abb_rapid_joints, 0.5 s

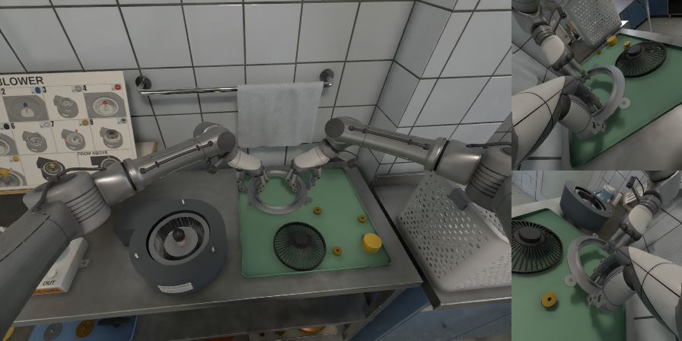R joints 60 52 -66 84 108 -57 -57, 669 -212 69, 0 0 -100, 3 100 0, 26, tips 15 28 134, 26 71 136, 7 71 135, -11 47 60. L joints 64 25 -62 76 89 -59 -40, 674 -41 69, 1 0 -100, 4 100 0, 26, tips 16 -33 134, 25 -75 135, 7 -75 135, -11 -46 60. Torso joints 748. Base. Camera 140 -10 662, 72 -7 -69, -9 -100 0
T_ROB_R: MoveAbsJ [59.8,52.4,-65.6,84.1,108.2,-57.3,-57.0], vmax, fine, tool0;
T_ROB_R: g_MoveTo 26.4;
T_ROB_R: Set_thumb [14.9,28.3,133.9];
T_ROB_R: Set_index [26.0,70.8,135.6];
T_ROB_R: Set_middle [6.7,71.1,135.2];
T_ROB_R: Set_ring [-10.7,46.8,60.2];
T_ROB_L: MoveAbsJ [63.6,24.7,-62.0,75.8,88.9,-59.4,-39.9], vmax, fine, tool0;
T_ROB_L: g_MoveTo 25.9;
T_ROB_L: Set_thumb [15.6,-32.9,134.4];
T_ROB_L: Set_index [25.3,-74.8,135.5];
T_ROB_L: Set_middle [6.7,-75.1,135.1];
T_ROB_L: Set_ring [-11.1,-46.1,60.2];
Set_torso [748.4];
Set_base [0.0,0.0,0.0];

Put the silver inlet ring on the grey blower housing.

T_ROB_R: MoveAbsJ [64.1,54.7,-68.4,99.2,103.0,-53.2,-40.4], vmax, fine, tool0;
T_ROB_R: g_MoveTo 11.3;
T_ROB_R: Set_thumb [14.0,42.0,130.0];
T_ROB_R: Set_index [25.2,64.5,134.1];
T_ROB_R: Set_middle [6.9,64.9,132.6];
T_ROB_R: Set_ring [-10.7,46.9,60.2];
T_ROB_L: MoveAbsJ [61.7,37.9,-59.7,93.9,90.7,-61.7,-33.3], vmax, fine, tool0;
T_ROB_L: g_MoveTo 11.1;
T_ROB_L: Set_thumb [15.6,-47.8,130.5];
T_ROB_L: Set_index [24.7,-67.6,133.4];
T_ROB_L: Set_middle [6.4,-69.0,133.2];
T_ROB_L: Set_ring [-11.0,-45.3,60.7];
Set_torso [749.4];
